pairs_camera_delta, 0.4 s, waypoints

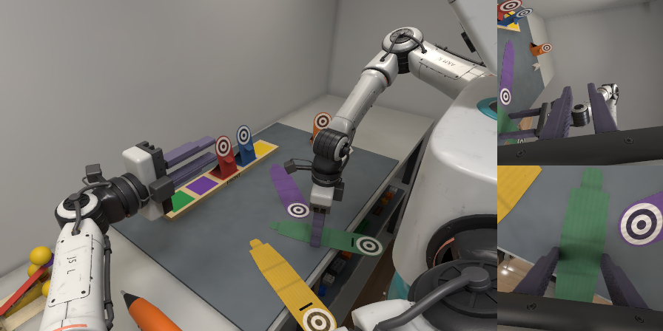R 180 173 829, 1 84 54, 31 -51 80, 69. L -81 -32 635, 64 -43 64, -2 -84 -55, 26. Base. Camera 1412, -1 -84 -53

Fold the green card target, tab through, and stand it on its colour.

R: position x=-18 y=-42 z=-15 rotation rx=+0.4 ry=-0.6 rz=+0.6 grip=-6 | L: position x=+0 y=+0 z=+0 | base forward=+0 left=+0 turn_left=+0.0
